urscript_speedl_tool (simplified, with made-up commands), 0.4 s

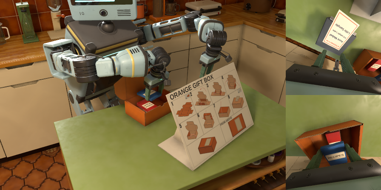R 36 652 1091, -13 98 17, -76 1 -65, 71. L 305 626 1243, -14 98 15, -74 0 -68, 45. Base. Camera 762, -1 51 86, 100 2 0

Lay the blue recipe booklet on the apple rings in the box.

right: speedl(in_tool([0.007, 0.000, 0.084, 0.00, 0.00, 0.00]), a=5)
right: rq_move(102)
left: speedl(in_tool([0.000, 0.000, 0.000, 0.00, 0.00, 0.00]), a=5)
left: rq_move(151)
set_base([0.000, 0.000, 0.000])
